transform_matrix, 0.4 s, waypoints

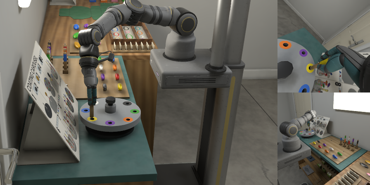R 471 455 134, 0 0 -100, 8 100 0, 7, tips 13 28 104, 20 46 106, 6 48 106. Base. Camera 529 1759 785, -15 -89 -43, -99 14 5
matrix: -0.997 0.083 0.002 0.471 0.083 0.997 -0.003 0.455 -0.002 -0.003 -1.000 0.134; gripper: 0.007; thumb: 0.013 0.028 0.104; index: 0.020 0.046 0.106; middle: 0.006 0.048 0.106
base: 0.000 0.000 0.000

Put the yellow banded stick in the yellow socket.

matrix: -0.997 0.083 0.001 0.470 0.083 0.996 0.014 0.454 0.000 0.014 -1.000 0.129; gripper: 0.000; thumb: 0.013 0.033 0.103; index: 0.020 0.044 0.105; middle: 0.006 0.046 0.105
